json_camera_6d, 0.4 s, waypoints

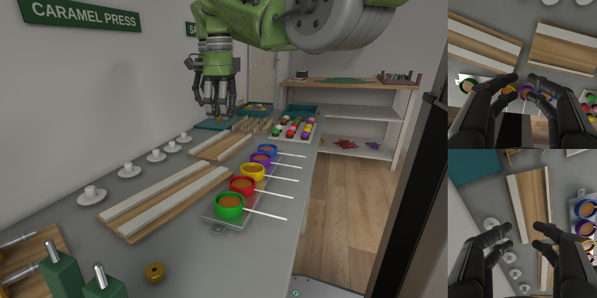R -42 -154 751, 3 92 38, 77 22 -60, 35, tips 18 -25 147, 18 26 147, -18 25 147, -18 -25 147. L -6 -91 596, 3 92 38, 31 -37 87, 14, tips 18 15 147, 18 -15 146, -18 -15 147, -18 15 147. Base. Camera 298, -3 -92 -39
{"right": {"position": [-0.042, -0.154, 0.751], "rotation": [0.638, -0.315, 0.703, 0.770, 0.223, -0.598], "gripper": 0.035, "thumb": [0.018, -0.025, 0.147], "index": [0.018, 0.026, 0.147], "middle": [-0.018, 0.025, 0.147], "ring": [-0.018, -0.025, 0.147]}, "left": {"position": [-0.006, -0.091, 0.596], "rotation": [-0.950, -0.096, 0.297, 0.311, -0.372, 0.874], "gripper": 0.014, "thumb": [0.018, 0.015, 0.147], "index": [0.018, -0.015, 0.146], "middle": [-0.018, -0.015, 0.147], "ring": [-0.018, 0.015, 0.147]}, "base": [0.000, 0.000, 0.000]}

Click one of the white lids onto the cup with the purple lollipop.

{"right": {"position": [-0.129, -0.088, 0.832], "rotation": [0.922, -0.176, 0.344, 0.385, 0.345, -0.856], "gripper": 0.030, "thumb": [0.018, -0.023, 0.146], "index": [0.018, 0.023, 0.146], "middle": [-0.018, 0.023, 0.147], "ring": [-0.018, -0.023, 0.147]}, "left": {"position": [-0.007, -0.091, 0.596], "rotation": [-0.950, -0.096, 0.297, 0.311, -0.372, 0.875], "gripper": 0.015, "thumb": [0.018, 0.015, 0.147], "index": [0.018, -0.015, 0.146], "middle": [-0.018, -0.016, 0.147], "ring": [-0.018, 0.016, 0.146]}, "base": [0.000, 0.000, 0.000]}
